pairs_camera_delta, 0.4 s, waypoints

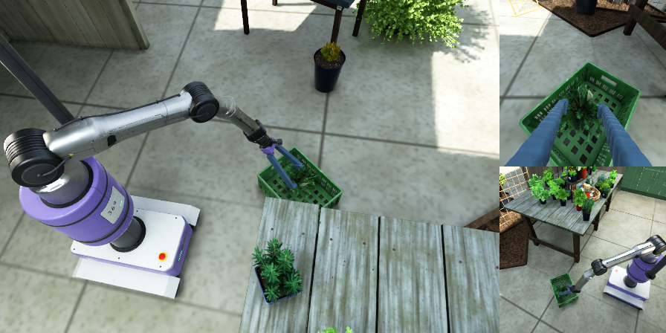R 257 49 1882, 56 55 62, -33 84 -43, 103. Camera 1888, -8 -48 -87

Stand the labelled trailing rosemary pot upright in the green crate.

position x=-32 y=-12 z=+7 rotation rx=+0.0 ry=-0.1 rz=-0.2 grip=-1
